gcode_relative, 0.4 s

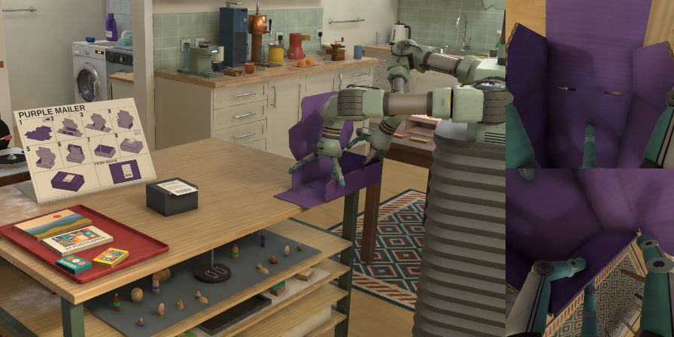R 462 -147 952, 48 -15 -87, 11 -97 23, 60, tips 0 -15 142, 71 41 146, -15 8 146. L 546 65 922, 5 21 -98, 95 28 11, 142, tips 0 111 126, 99 -60 124, -64 -37 146. Base. Camera -52 1967 1587, 39 -87 -30, -91 -42 3

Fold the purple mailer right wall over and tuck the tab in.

T1 G91 G1 X0.2 Y0.6 Z-3.2 A-0.5 B0.0 C1.5 S56.0
T2 M100 (thumb) 0.0 2.1 0.3
T2 M100 (index) 0.4 5.1 1.7
T2 M100 (middle) 1.2 0.4 0.6
